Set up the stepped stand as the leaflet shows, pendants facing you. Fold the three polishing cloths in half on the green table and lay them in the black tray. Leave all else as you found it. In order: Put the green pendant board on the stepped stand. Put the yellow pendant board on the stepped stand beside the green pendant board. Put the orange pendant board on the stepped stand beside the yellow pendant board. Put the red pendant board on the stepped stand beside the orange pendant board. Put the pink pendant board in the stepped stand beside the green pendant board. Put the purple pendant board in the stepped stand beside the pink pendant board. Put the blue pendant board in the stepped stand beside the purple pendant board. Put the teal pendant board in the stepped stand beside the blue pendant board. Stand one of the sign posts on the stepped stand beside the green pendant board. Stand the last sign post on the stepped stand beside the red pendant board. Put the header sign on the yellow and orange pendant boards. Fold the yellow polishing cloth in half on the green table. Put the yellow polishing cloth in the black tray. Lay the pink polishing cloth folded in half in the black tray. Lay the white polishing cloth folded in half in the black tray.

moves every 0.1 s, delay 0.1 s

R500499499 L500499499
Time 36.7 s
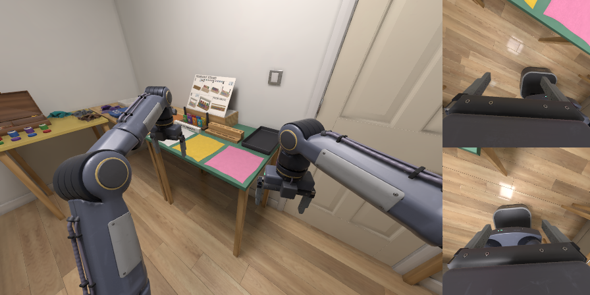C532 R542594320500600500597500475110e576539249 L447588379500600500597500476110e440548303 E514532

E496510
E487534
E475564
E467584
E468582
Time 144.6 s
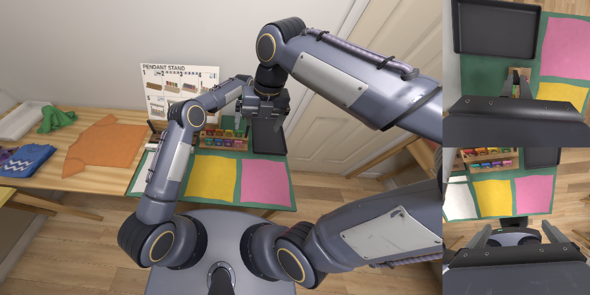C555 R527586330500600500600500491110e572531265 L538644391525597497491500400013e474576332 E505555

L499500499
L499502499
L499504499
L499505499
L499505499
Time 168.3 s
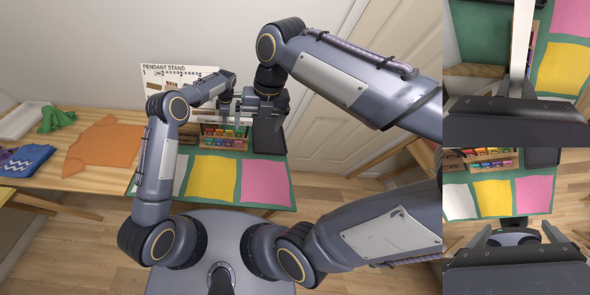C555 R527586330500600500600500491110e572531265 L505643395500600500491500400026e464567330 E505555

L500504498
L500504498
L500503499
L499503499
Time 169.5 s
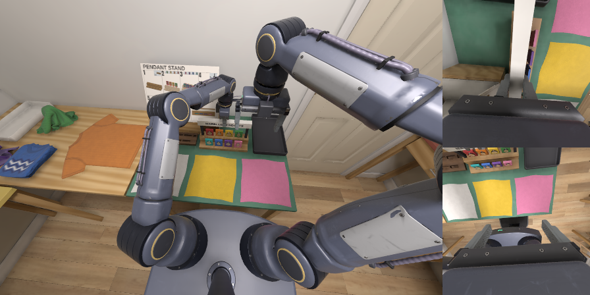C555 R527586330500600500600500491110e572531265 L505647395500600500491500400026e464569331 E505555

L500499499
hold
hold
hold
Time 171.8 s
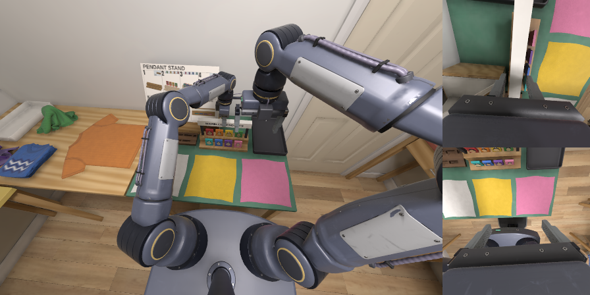C555 R527590330500600500600500497103e572531265 L505643394500600500491500400044e463568330 E505555

R499523499501486500494 L498474496
R498525499500484500500 L493477491
R497526499500482500495 L489484486
R496526499500481500500 L483494480
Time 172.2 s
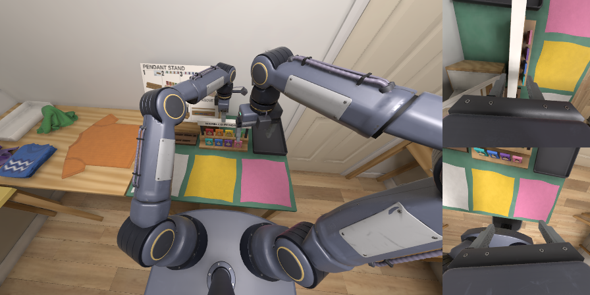C555 R527600330500600500598500519091e572532266 L503634392500600500491500400044e462564327 E505555

R495526499500481500494 L479500475
R494525500500482500500 L477504473
R494526500501482500494 L477505472
R495525500501482500500 L477505473
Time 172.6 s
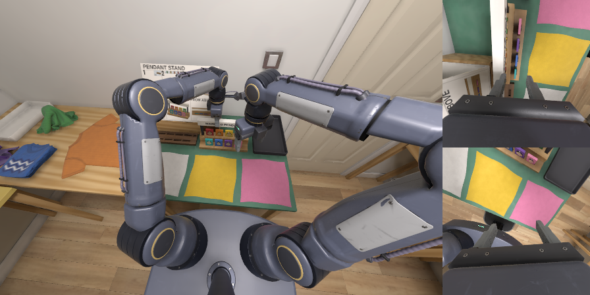C555 R525611330500600500589500545079e572532270 L495635383500600500491500400044e453554321 E505555

R495525499500482500494 L477505472
R495524500500482500500 L477505472
R495525500500482500494 L477505472
R495525500500481500500 L477504472
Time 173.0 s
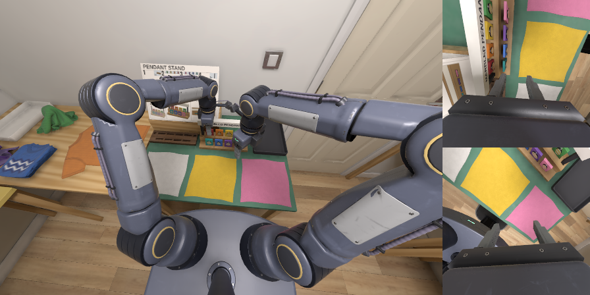C555 R523620331500600500577500564073e571533275 L486637373500600500491500400044e445547313 E505555

R494525500500481500495 L477505473
R494525499500482500500 L478507473
R495525500501482500494 L480508474
R496524499501482500500 L482511475
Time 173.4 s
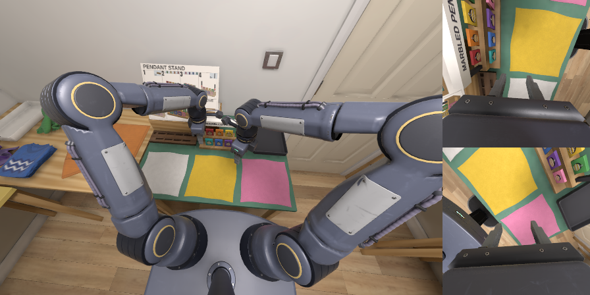C555 R521631331500600500557500582062e569536281 L477639362500600500491500400044e438542305 E505555

R496525500500482500496 L483514477
R495534500500484500500 L483522475
R493543500500486500496 L483529474
R492547500500487500500 L486538474
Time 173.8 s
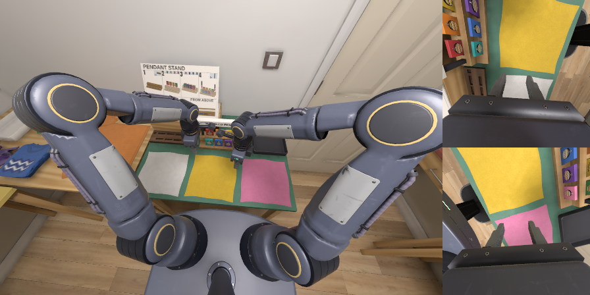C555 R519646331500600500532500595048e567539289 L468648351500600500491500400044e434540300 E505555

R493547500500488500497 L489542476
R494544500501489501500 L492542480
R495539499501491501500 L494538484
R497533499500493500500 L495533487
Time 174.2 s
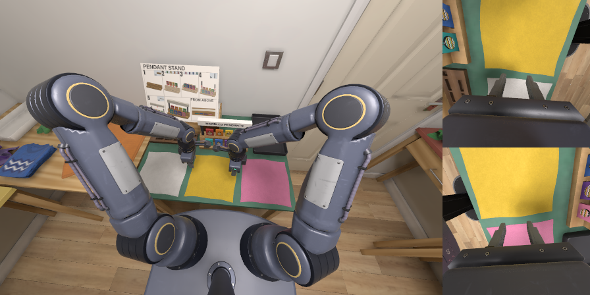C555 R516665332500600500515500599045e560547303 L464665342500600500491500400044e434543304 E505555

R498529499500495500500 L497529490
R499524500 L499525495
R500524499 L500524497
R500524499 L500523499
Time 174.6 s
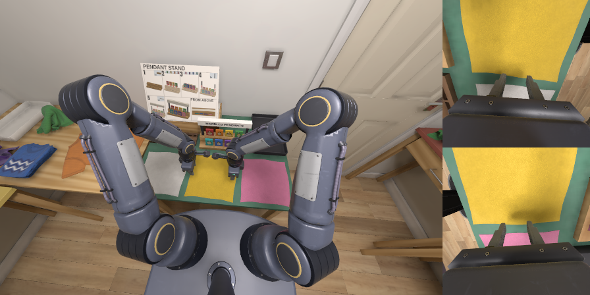C555 R515676332500600500509500600045e555553310 L463676339500600500491500400044e438548312 E505555

R500523499 L500522499
R500518499 L500519499
R500512499 L500512499
R500506499 L500506499
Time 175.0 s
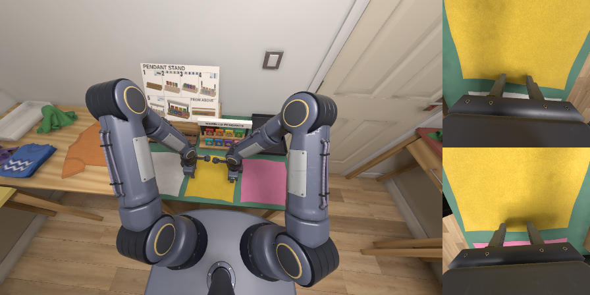C555 R515686331500600500509500600045e550559315 L463686338500600500491500400044e442554319 E505555

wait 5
R501499499
hold
hold
hold
hold
R500501498 L501501499
